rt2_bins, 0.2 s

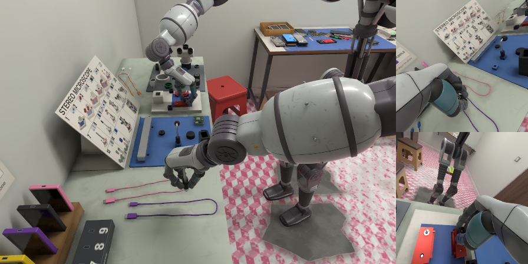R 629 -240 861, 0 -2 -100, -73 68 -1, 15, tips 21 39 153, 34 74 155, 9 75 154. L 778 270 913, 0 0 -100, -78 63 0, 5, tips 22 -44 152, 34 -67 154, 8 -70 153. Base. Camera 881 694 1478, -24 -72 -65, -95 32 -1

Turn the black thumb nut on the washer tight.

0 128 128 128 128 127 48 255 128 128 128 128 128 128 128 128 128 128 128 128 128 128 128 255 128 128 128 128 128 128 128 128 128 128 128 128
